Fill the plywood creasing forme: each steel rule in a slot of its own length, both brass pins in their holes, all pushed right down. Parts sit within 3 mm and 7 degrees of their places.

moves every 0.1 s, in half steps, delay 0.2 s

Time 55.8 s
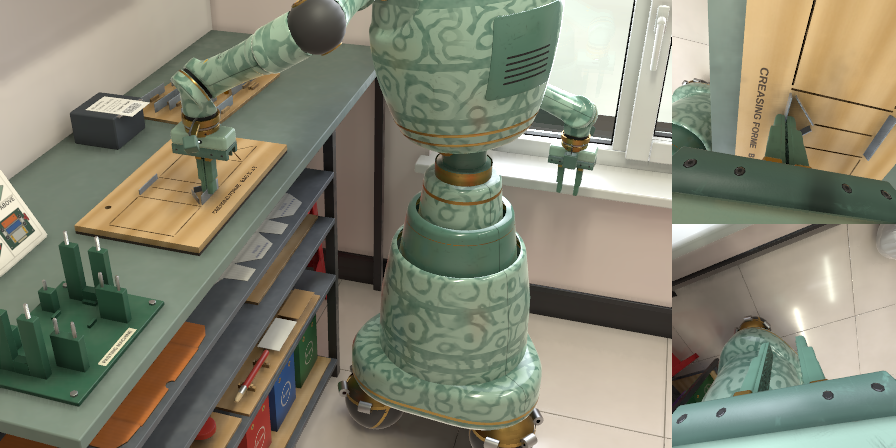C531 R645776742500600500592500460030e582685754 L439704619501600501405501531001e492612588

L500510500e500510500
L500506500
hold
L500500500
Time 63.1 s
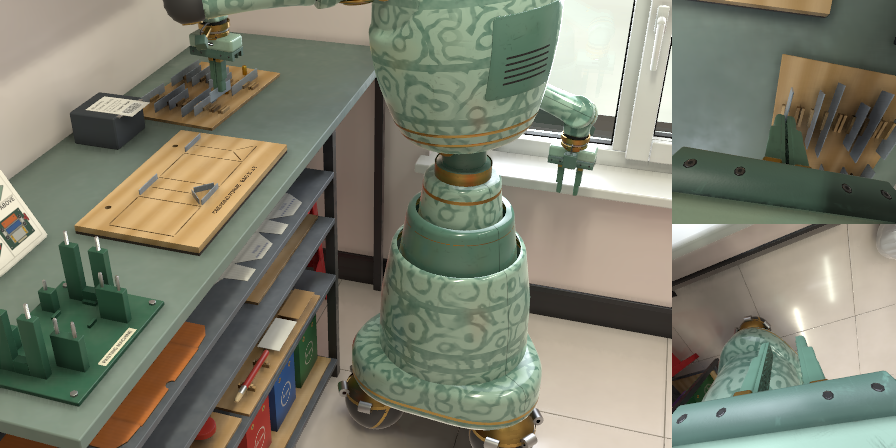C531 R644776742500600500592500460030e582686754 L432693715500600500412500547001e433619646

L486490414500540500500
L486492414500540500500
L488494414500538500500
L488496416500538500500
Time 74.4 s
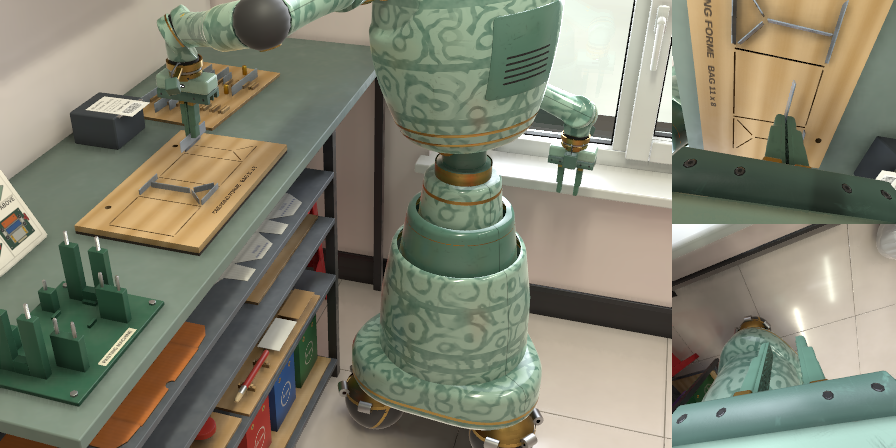C531 R644776742500600500592500461030e582685754 L428690645500600502406499534001e477613593

L508506394498498500500e564506479
L506508394498496500500e560508483
L504510396e548512489
L506516396500498500500e546514491
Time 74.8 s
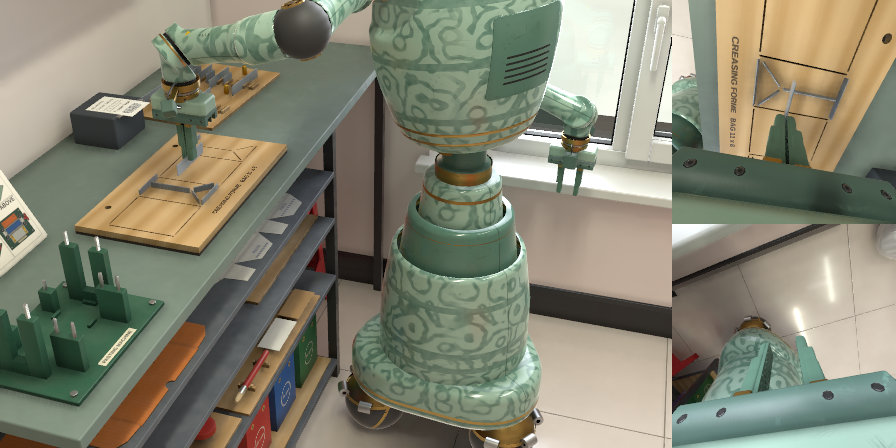C531 R645775742500600500592500460030e583685754 L430691623500600502406500533001e491615588

L506520398e534522495
L506526416e520514498
L503530444e500502500
L501522472e494494500
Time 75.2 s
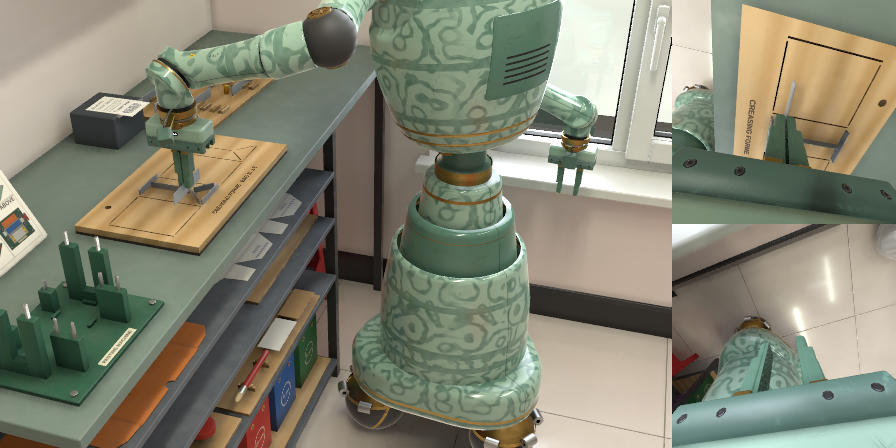C531 R645776742500600500592500460030e582685754 L431695601501600503405500532001e499618587

L500510490
hold
hold
hold
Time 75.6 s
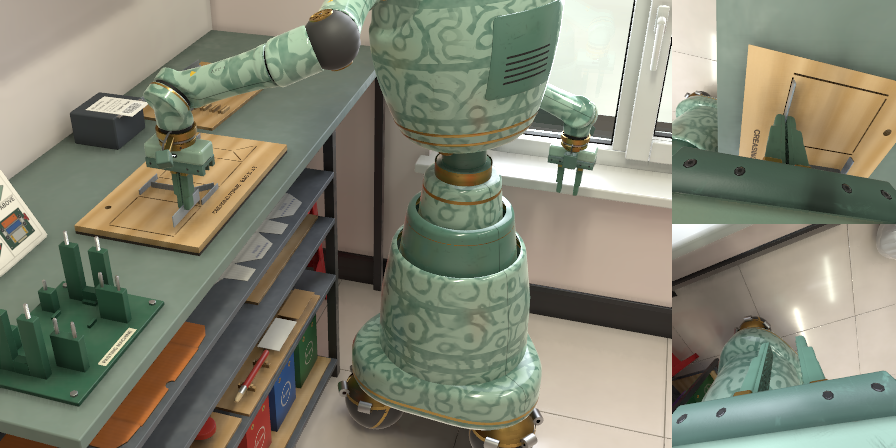C531 R645776742500600500592500460030e583685754 L432699596501600502405500532001e498618587

L500498500
hold
L498496500
hold
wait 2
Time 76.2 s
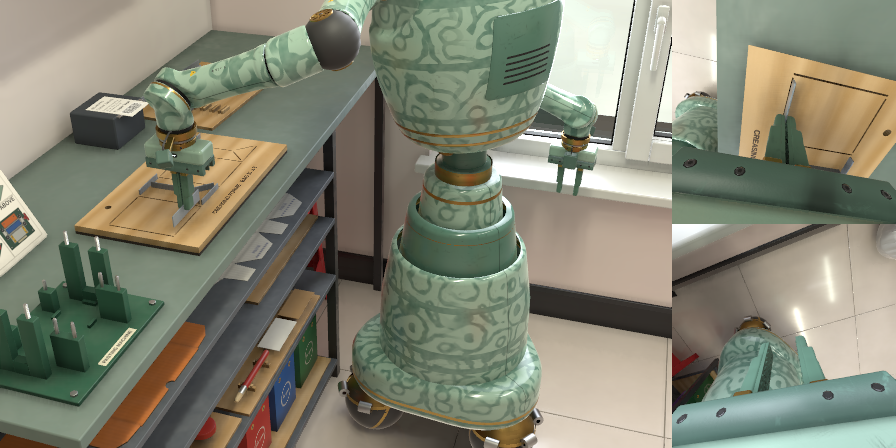C531 R645776742500600500592500460030e583685754 L431698596500600502405500532001e498617587

L502502500
L500506500
L500508502500498498500
L500510502
L500510502
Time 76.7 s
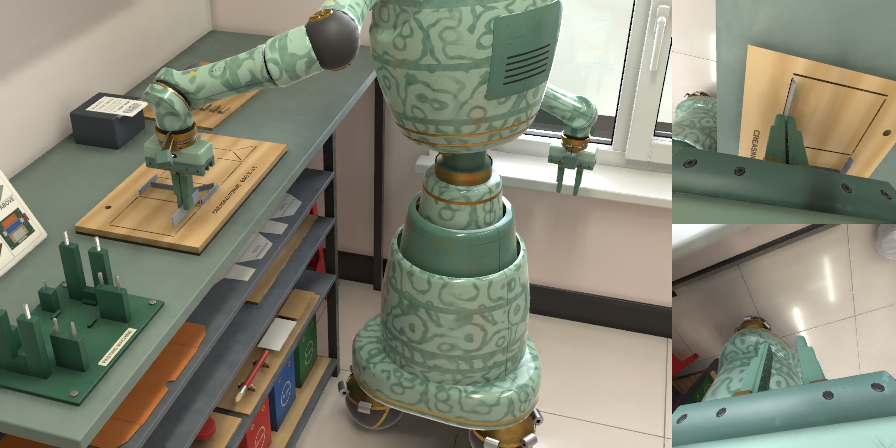C531 R645776742500600500592500460030e583685754 L431699596501600502405500532001e497618587

L500512500
L500512500
L500510500
L500510500
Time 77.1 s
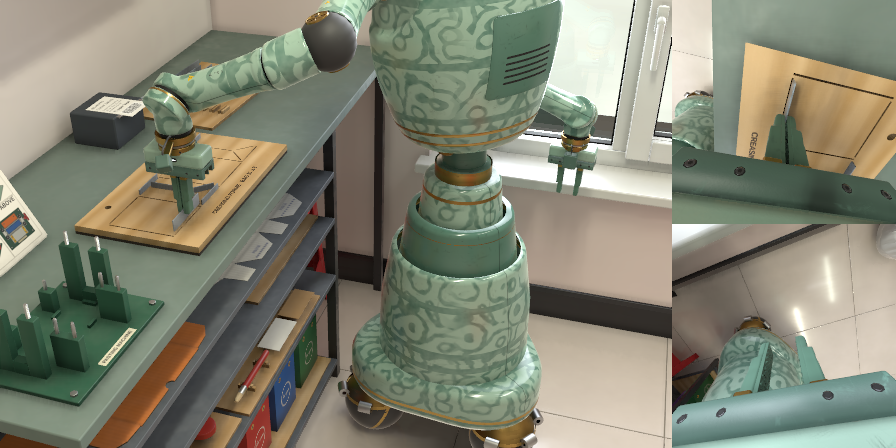C531 R645776742500600500592500460030e583685754 L431702596501600502405501531001e496619587

L502512500498500500500
L502516500496500502500e496496500
L500500500500500500500e500500500
L500500500500500498500
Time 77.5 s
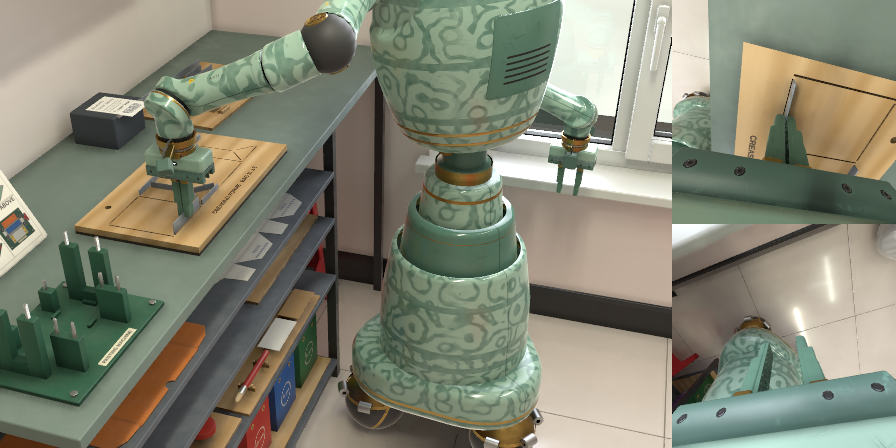C531 R645776742500600500592500461030e583685754 L431703596501600501405500531001e496619587

hold
hold
hold
hold
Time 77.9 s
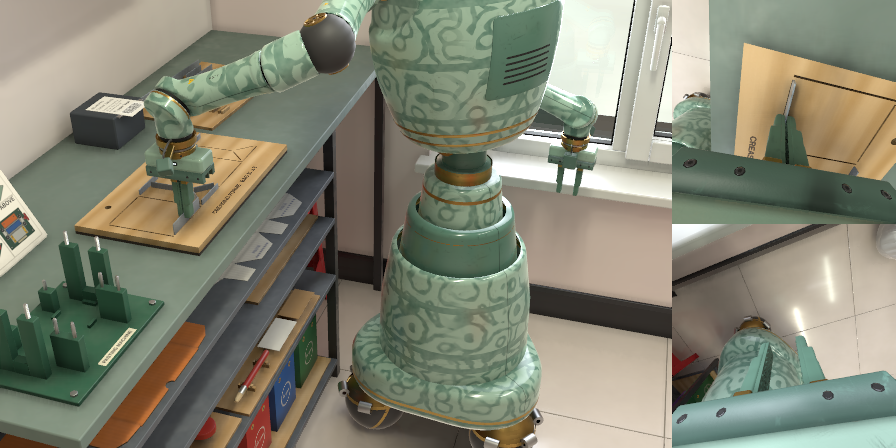C531 R645776742500600500592500460030e582685754 L431703596501600501405501531001e496619587

hold
L502498500
L504498500502502500500
L502502498e498498500
L500506498e494490500
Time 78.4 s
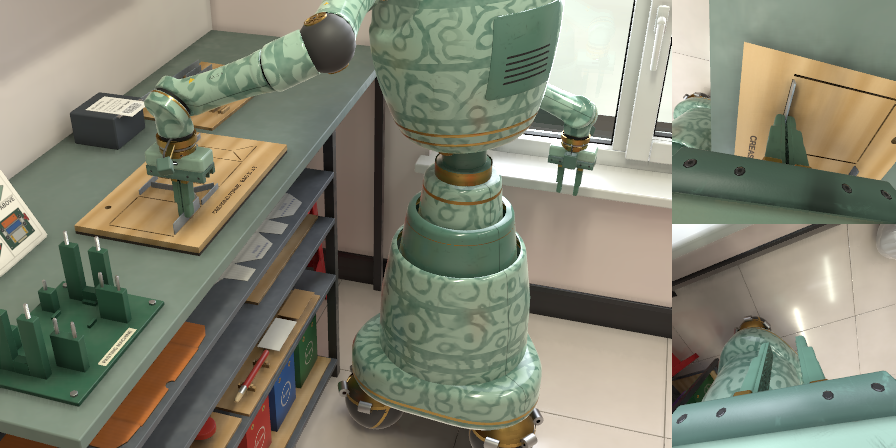C531 R644776742500600500592500460030e583685754 L432703596501600501405501531001e496619587

L500508500e494486500
L502510502496500502500e494486500
L502510502
L502510500
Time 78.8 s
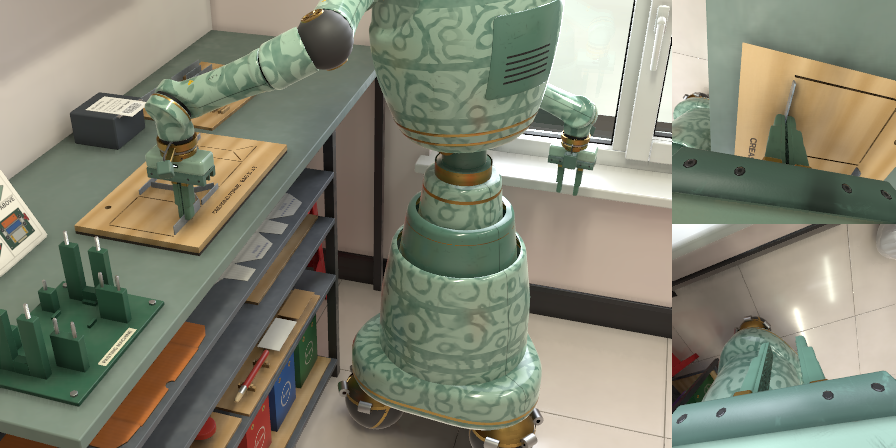C531 R645776742500600500592500460030e583685754 L432704596501600501405500532001e495618587

L500510500
L500506500
hold
hold
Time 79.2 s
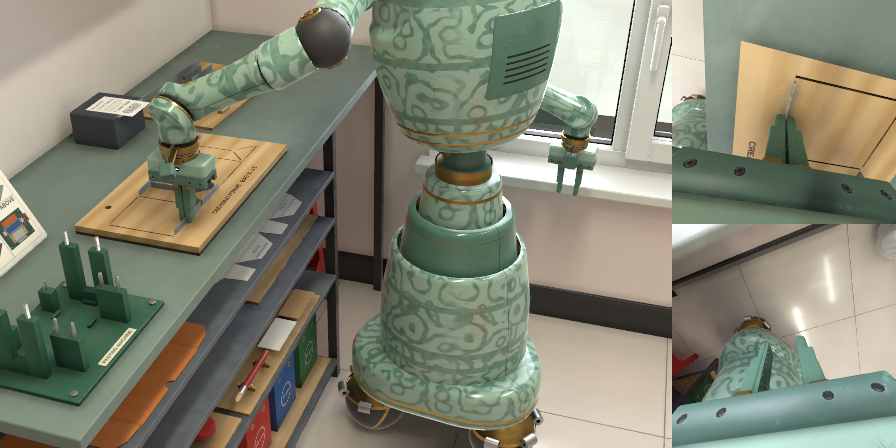C531 R645776742500600500592500460030e583685754 L432706596500600500405500531001e494617587

L500500500
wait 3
L500500500500500500511
hold
hold
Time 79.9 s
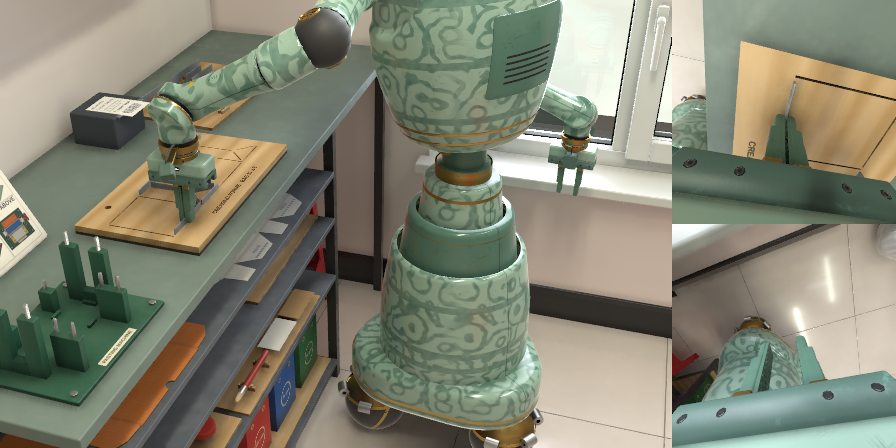C531 R645776742500600500592500460030e583685754 L432706596500600500405500531011e494617587

hold
L500496500
L500482500
L502468508
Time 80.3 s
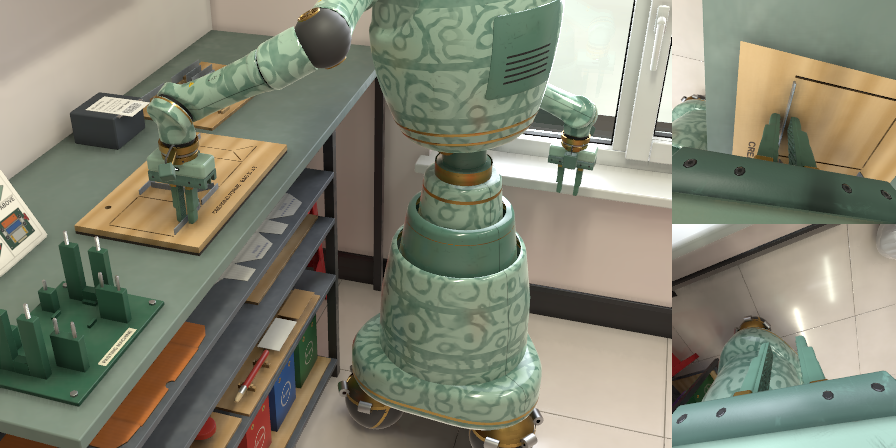C531 R645776742500600500592500460030e583685754 L432706596500600500405500531012e494617587

L501458542
L500458580e486470502
L498468604e470476507
L499478612500502500500e458482511
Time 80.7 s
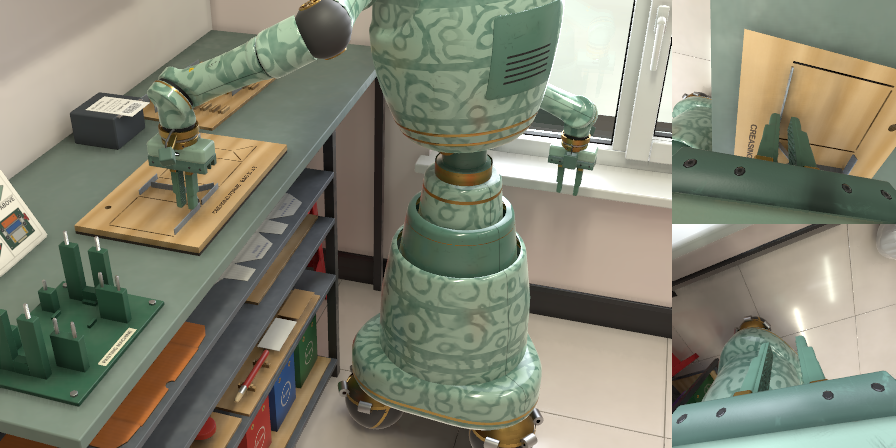C531 R645776742500600500592500460030e583685754 L431698605500600500405500531012e494611587

L499486614e448488515
L497488614e438494521
L499492614502502498500e433498526
L499492614e427500532
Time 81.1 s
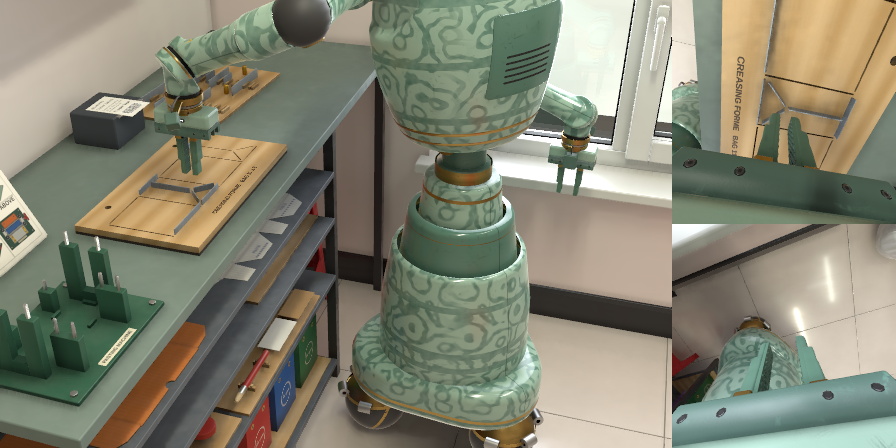C531 R645776742500600500592500460030e583685754 L431694628500600499405500532012e483608590

L499494614e423508540
L499496614e421510546
L499496614500502500500e421512552
L497496614e419514562
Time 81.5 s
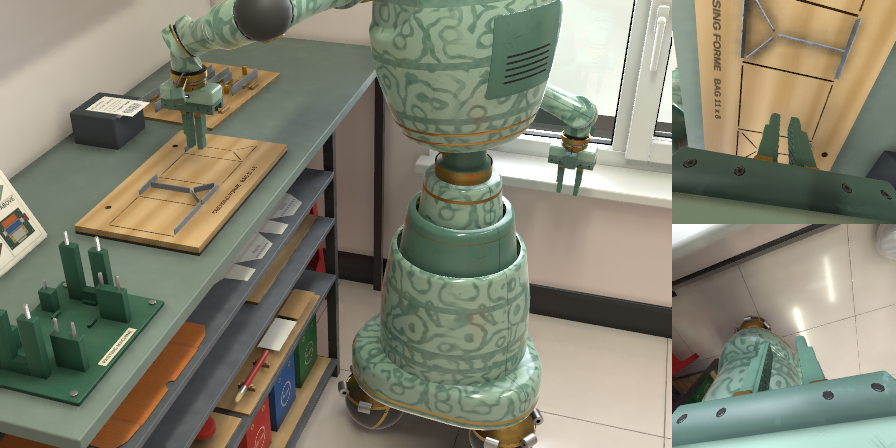C531 R645776742500600500592500460030e583685754 L430693652500600499406500533012e467610598

L499498614e422518570
L497498614
L499498614502502500500
L499498612
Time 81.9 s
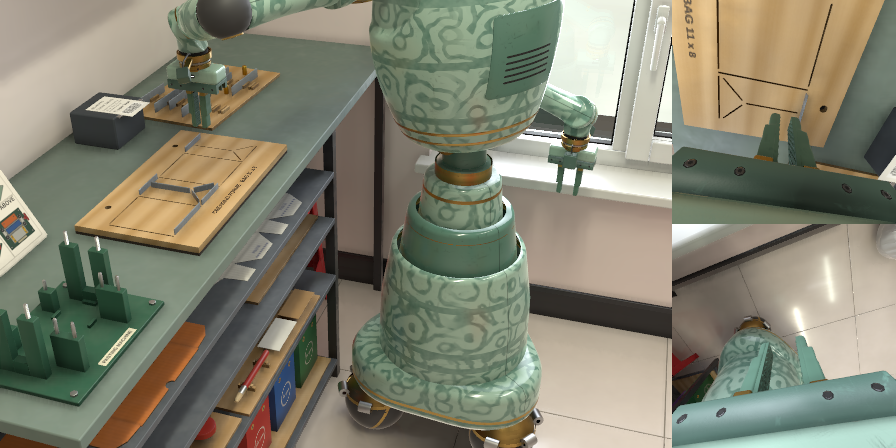C531 R644776742500600500592500460030e583685754 L429693673500600499406500534012e454612608

L499498614
L499500614500502500500
L499500614
L499500612502502502500
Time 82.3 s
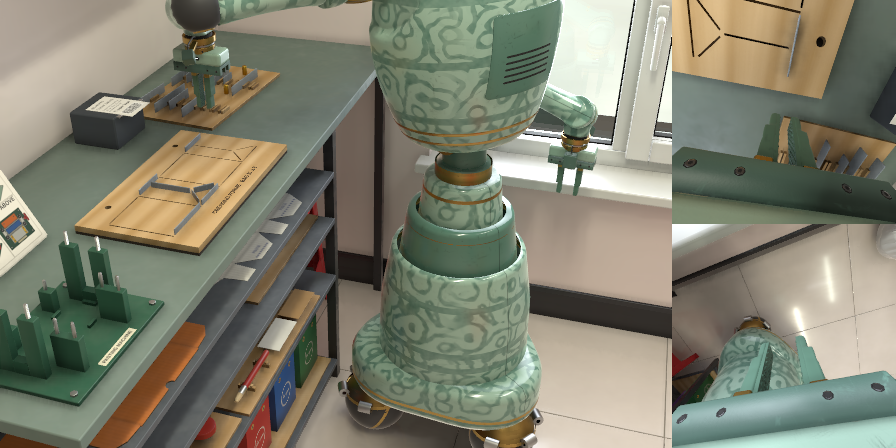C531 R644776742500600500592500460030e583685754 L428693697500600499406501535012e440616627

L497500614502502502500e474506607
L499500612
L499502614
L499504614502502500500
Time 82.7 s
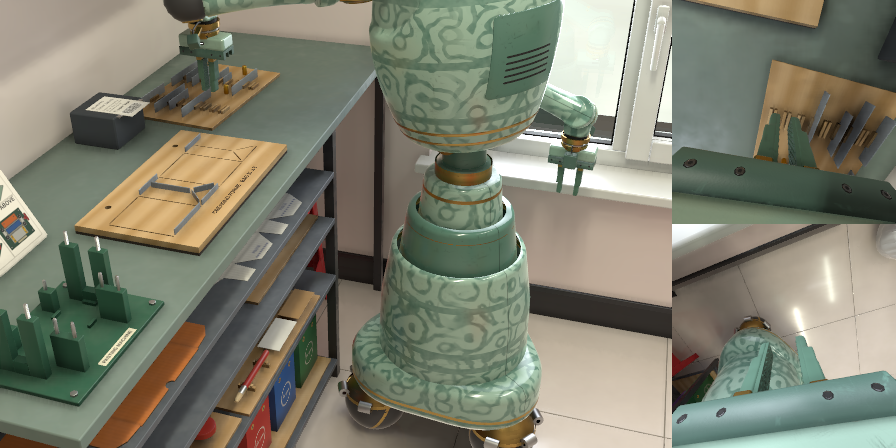C531 R645776742500600500592500460030e583685754 L427694724500600499407500536012e432618655

L499506612
L497508612
L497512612
L498516606502502502500
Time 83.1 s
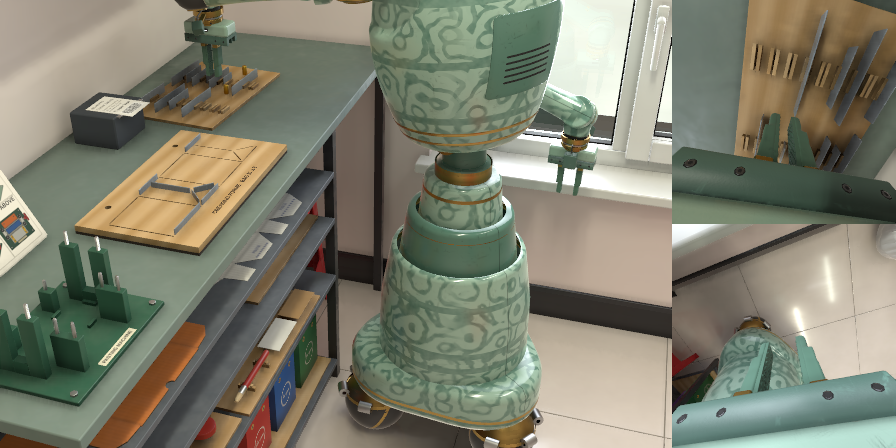C531 R644776742500600500592500460030e583685754 L426695748501600500407501537012e433621679

L498520582
L497522554
L497516524
hold
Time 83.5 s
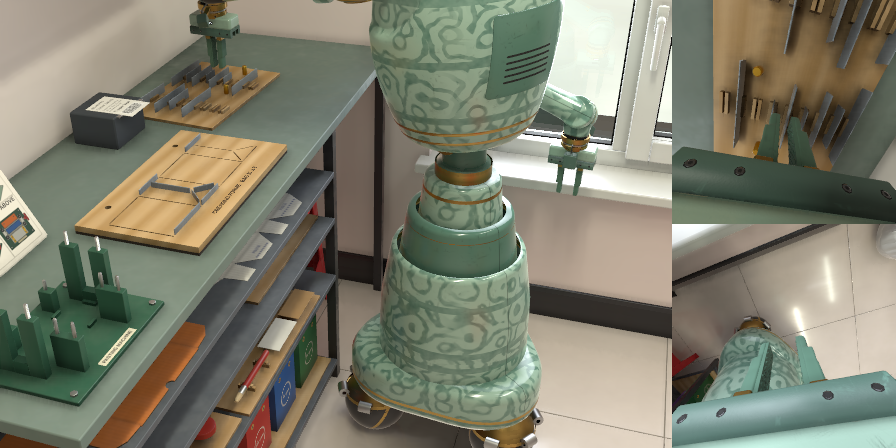C531 R645776742500600500592500460030e583685754 L426699766500600500407500538012e440626697

hold
L500500496
hold
L500504498
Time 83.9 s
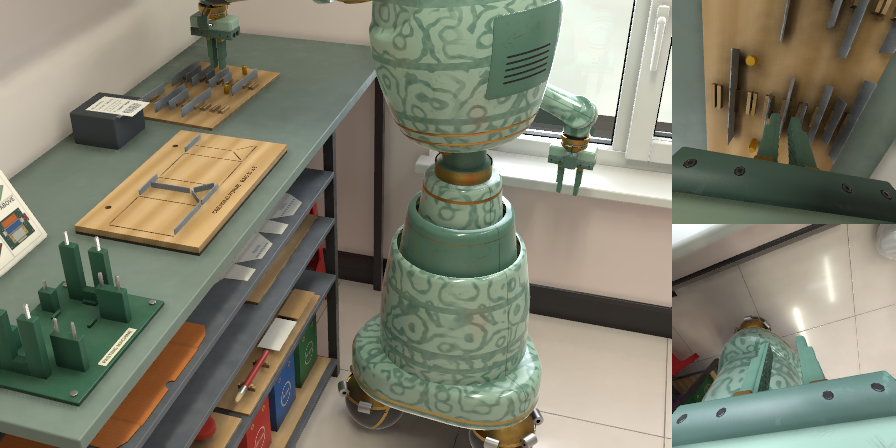C531 R644776742500600500592500460030e583685754 L426700767500600500407500538012e440626698

L498522500
L498538500498500500500
L498532498
hold
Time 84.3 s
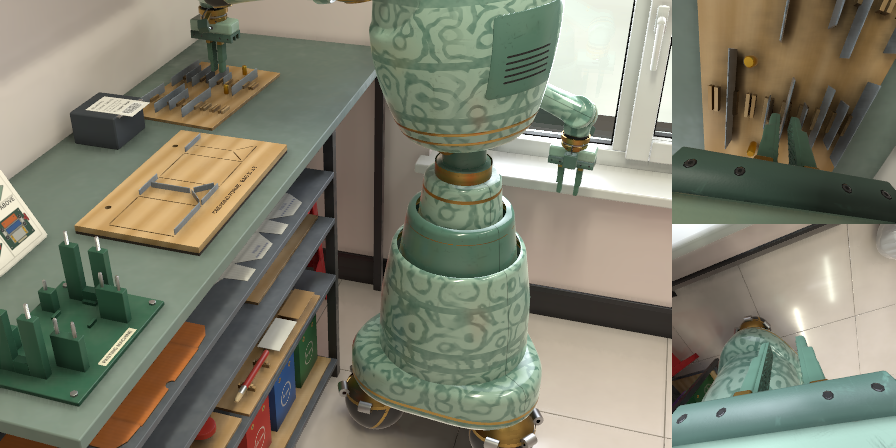C531 R645776742500600500592500460030e583685754 L425704766500600500407500538012e441629699

hold
hold
L500498500500500500488
hold
hold
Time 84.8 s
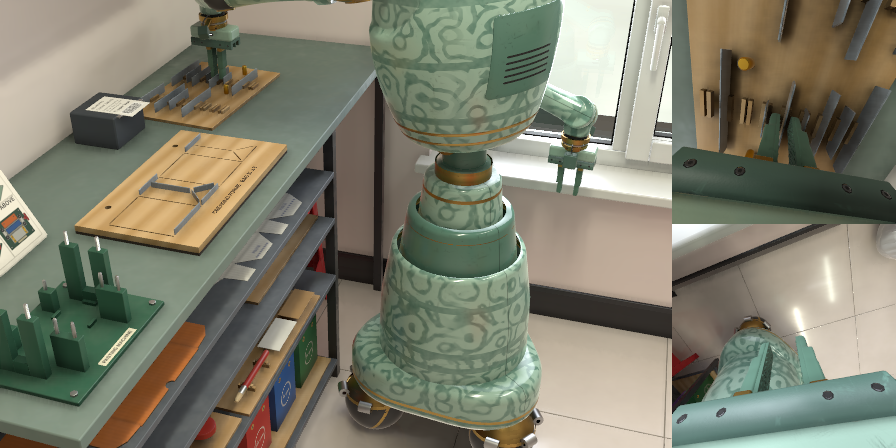C531 R645776742500600500592500460030e583685754 L425706766500600499407500538012e442630700

hold
L502494500
L502468500
L500442500e488464490
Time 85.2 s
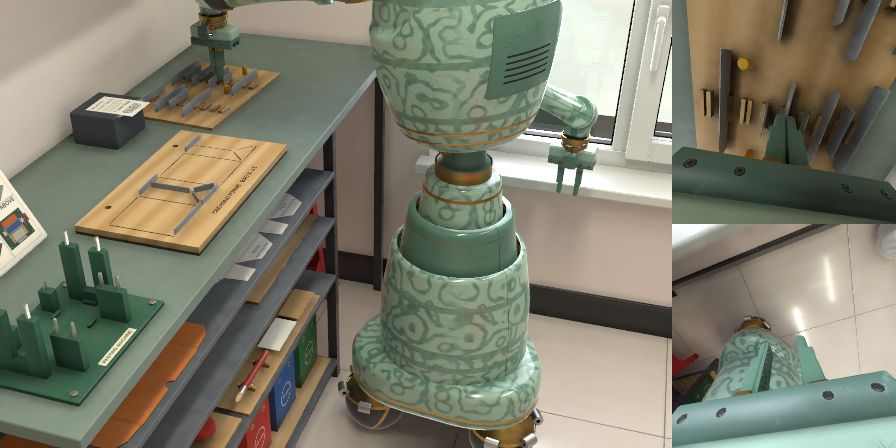C531 R645776742500600500592500460030e583685754 L425706766500600499407500538001e442629700

L500452498
L500480498
hold
hold
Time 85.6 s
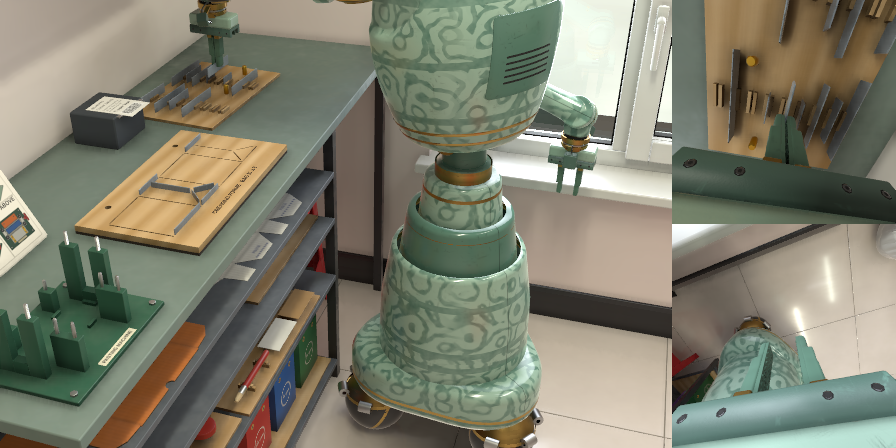C531 R645776742500600500592500460030e583685754 L425697766500600500407500538001e440624698

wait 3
L502500500
hold
hold
L500500498
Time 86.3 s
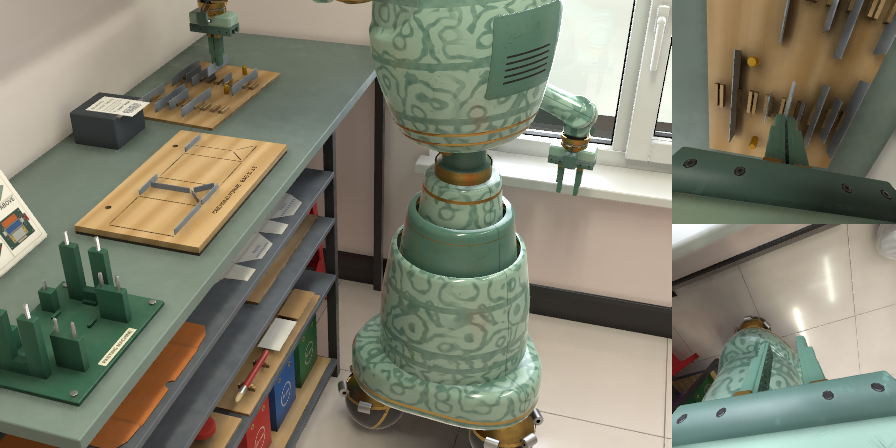C531 R644776742500600500592500460030e583685754 L425698767500600499407500538001e440625698

hold
L502490486
L505476466
L509468438
L514472412502498500500
L518480394
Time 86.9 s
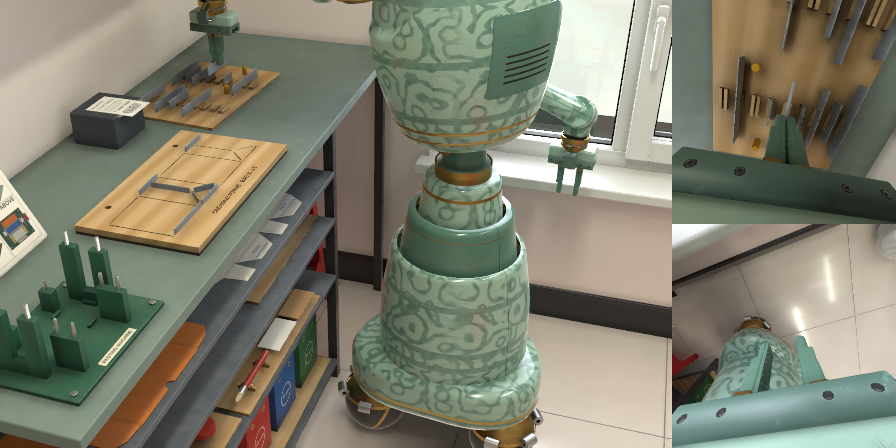C531 R644776742500600500592500460030e583685754 L426696763500600499407500538001e438623695

L517486386500498498500
L517490386500498498500
L517492388
L517496386498498498500
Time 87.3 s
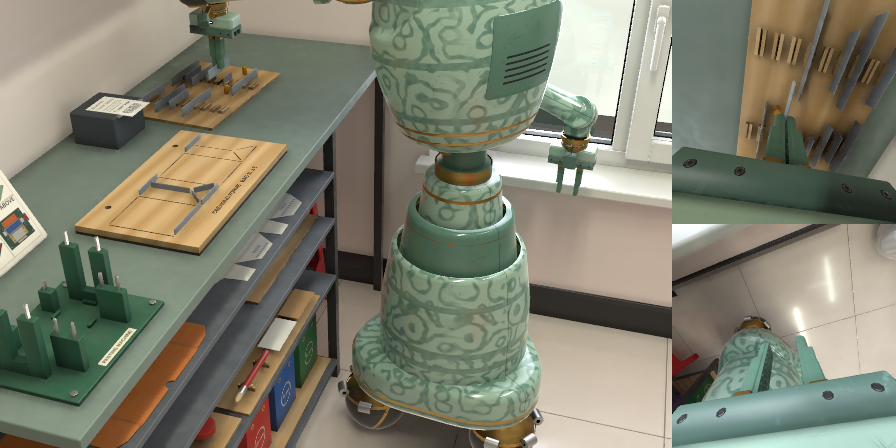C531 R644776742500600500592500460030e583685754 L430691740500600501407499537001e431619667

L517498386498498498500
L517498386
L517498386500498500500
L517500386
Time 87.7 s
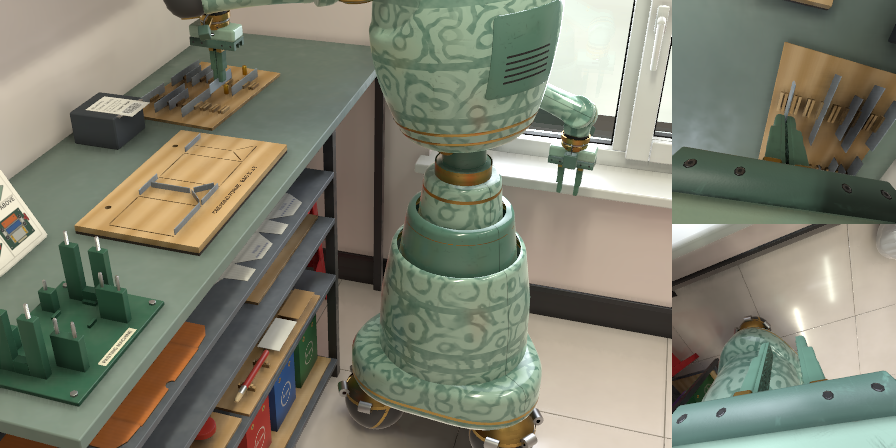C531 R645776742500600500592500460030e583685754 L434690717500600501407500536001e434617644

L517502386500498498500
L517502388500498498500
L517502388
L517502388500498500500e578484400
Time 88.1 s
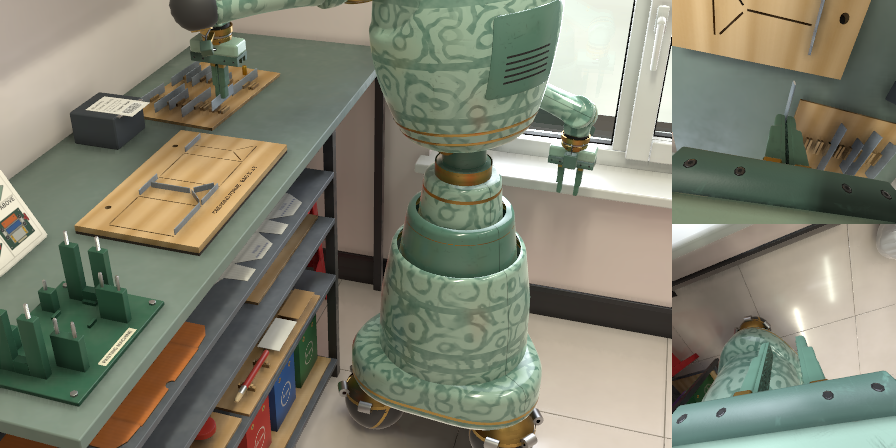C531 R645776742500600500592500460030e583685754 L437690693500600502406500534001e444614621

L517504386e588486408
L517508388500498500500e596488414
L517512388498498500500e598486426
L517516390e599490440
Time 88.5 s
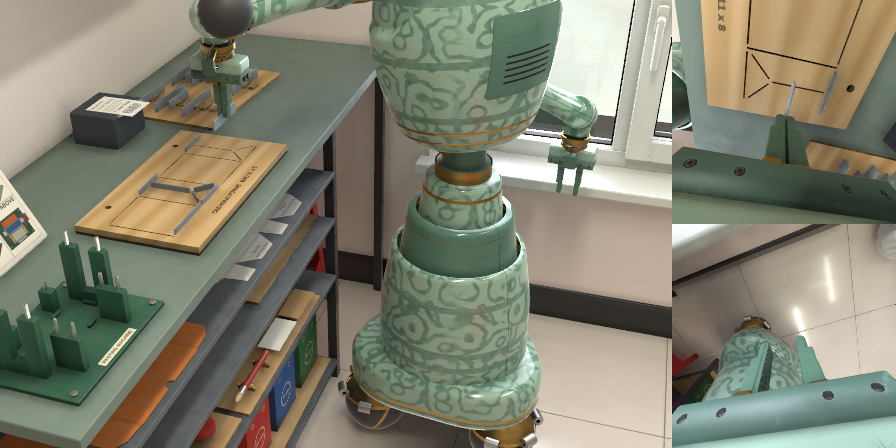C531 R644776742500600500592500460030e583685754 L441691670500600503406499533001e462611601

L517522390500498498500e599486448
L516528408e579492464
L511532436500498500500e550502481
L505526466e522508493
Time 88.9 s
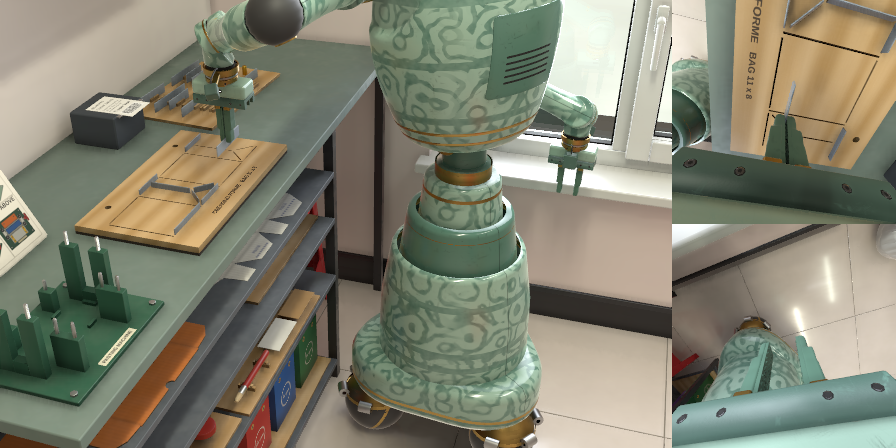C531 R644776742500600500592500460030e583685754 L446695647501600503405500532001e482609590

L500512486e508506498
L500502498498500500500
hold
hold
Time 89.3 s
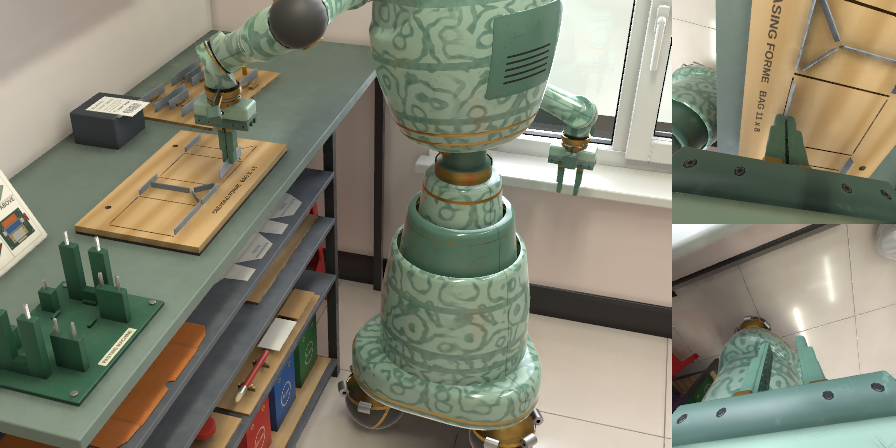C531 R645776742500600500592500460030e583685754 L447699641501600503405500531001e485610589

L500502500
L500506498
L500510500
L500510500
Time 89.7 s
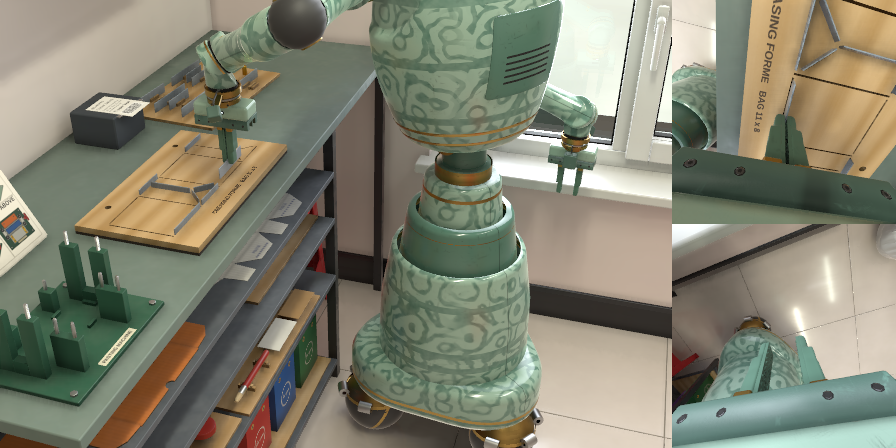C531 R645776742500600500592500460030e583685754 L447699641501600502405500531001e485610589

L500510500
L500510500
L500512500498500500500
L500512498
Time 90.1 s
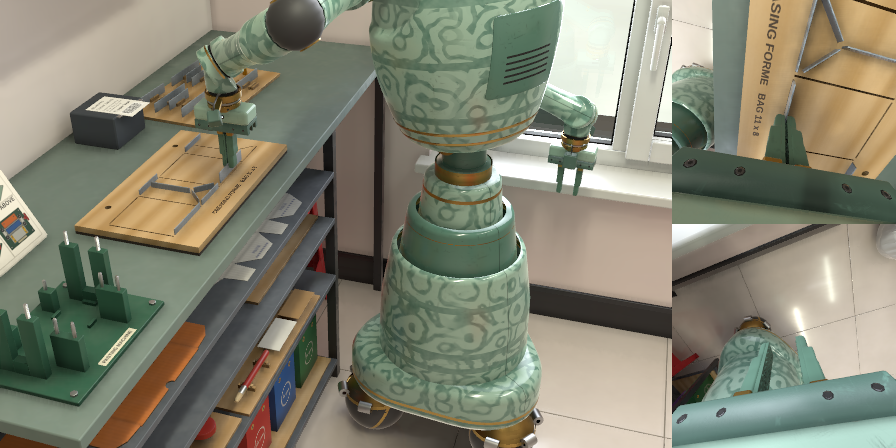C531 R645776742500600500592500460030e583685754 L446702641501600502405500531001e484611590

L500510500496500500500
L500510500
L502512500496500500500
L502512500
